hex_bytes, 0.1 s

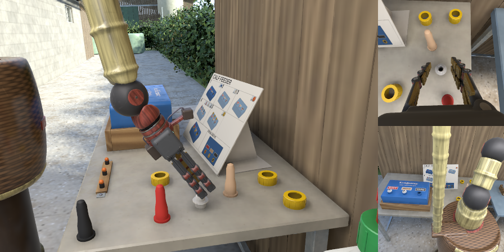R 13 363 699, 53 83 16, 28 1 -96, 58. Camera 1197, -1 29 96, 100 4 0

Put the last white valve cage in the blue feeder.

7B27FC86C800800800901
